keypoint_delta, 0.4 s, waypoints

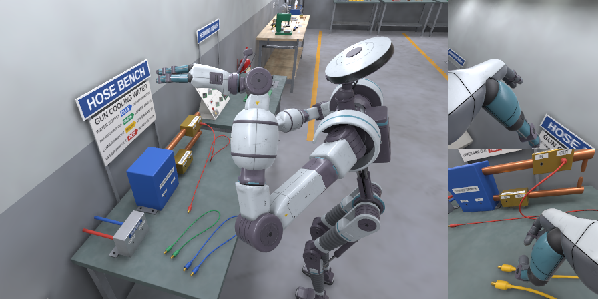R 76 984 1332, -25 77 -59, -91 1 41, 14, tips 24 34 133, 26 83 135, 9 55 93. L -153 304 845, -77 28 57, 63 41 66, 119, tips 21 14 152, 30 -130 154, 6 -130 154. Base. Camera 1058, -2 57 82, 100 4 0

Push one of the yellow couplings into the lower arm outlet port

R511534488503499499510499493i500501500m500500500 L500500500
